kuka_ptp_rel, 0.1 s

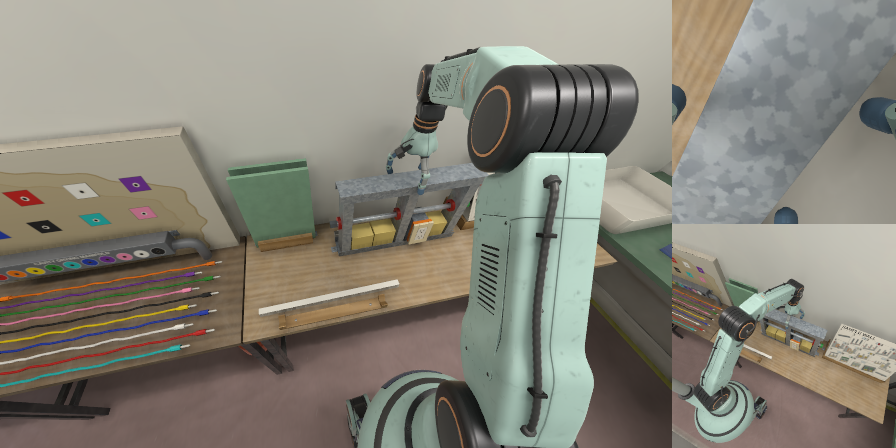R joints 15 32 74 1 70 -15, 562 -145 303, 0 0 -100, 100 0 0, 112, tips 0 -73 146, 50 31 146, -50 31 146. Torso joints 311. Base. Head -12 50. Camera 44 194 759, 63 -13 -77, -21 -98 0

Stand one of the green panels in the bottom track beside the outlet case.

PTP_REL {A1 0.00, A2 -0.04, A3 0.06, A4 0.00, A5 -0.03, A6 0.00}
GRIP(109.3)
SET_thumb({thumb_x 0.0, thumb_y 3.1, thumb_z 0.1})
SET_index({index_x -0.9, index_y -0.1, index_z 0.0})
SET_middle({middle_x 0.9, middle_y -0.6, middle_z 0.0})
